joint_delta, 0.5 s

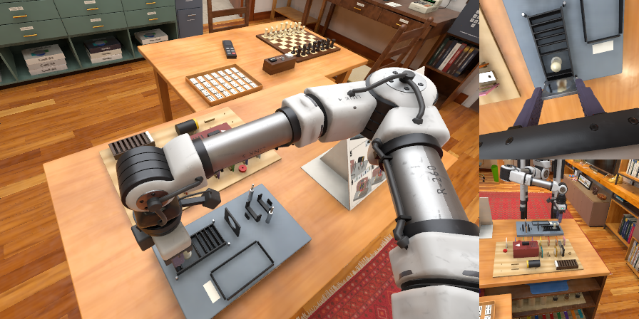R joints 42 97 -96 130 -89 81 -11, 577 138 105, 0 0 -100, -99 -15 0, 51. Torso joints 666. Base. Camera 374 137 578, 56 -36 -75, -45 -89 9

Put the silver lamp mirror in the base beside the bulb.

R498492483500484492503490
